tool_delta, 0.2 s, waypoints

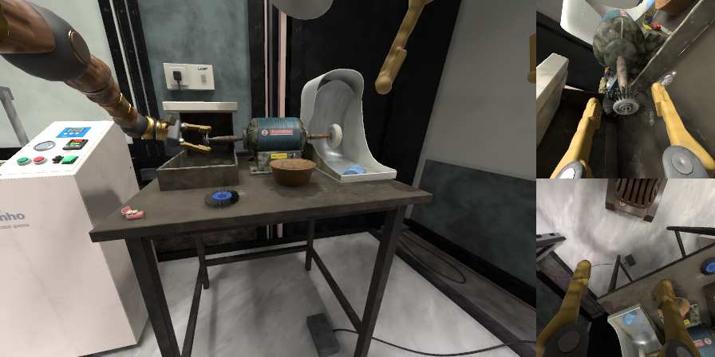R 182 -38 198, 0 100 0, -83 0 55, 100. L -221 71 650, 88 26 39, 12 69 -71, 78. Camera 180, 0 32 95, 100 1 0

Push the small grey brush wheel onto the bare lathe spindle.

R499501500500500500500 L504501495500501500509
